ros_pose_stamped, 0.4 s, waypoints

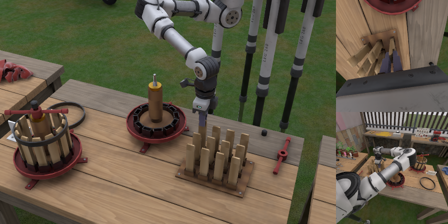R 607 281 164, 0 0 -100, -88 -48 0, 8. Base. Camera 1329 1016 1016, -48 -62 -62, -79 61 -1
pose: {position: {x: 0.6071, y: 0.2806, z: 0.1639}, orientation: {x: 0.861, y: -0.508, z: -0.001, w: 0.001}}
gripper: {position: 0.0078}
base: {forward: 0.0000, left: 0.0000, turn_left: 0.000}

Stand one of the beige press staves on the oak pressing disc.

pose: {position: {x: 0.6188, y: 0.2631, z: 0.2238}, orientation: {x: 0.863, y: -0.505, z: -0.002, w: 0.000}}
gripper: {position: 0.0000}
base: {forward: 0.0002, left: 0.0001, turn_left: 0.000}
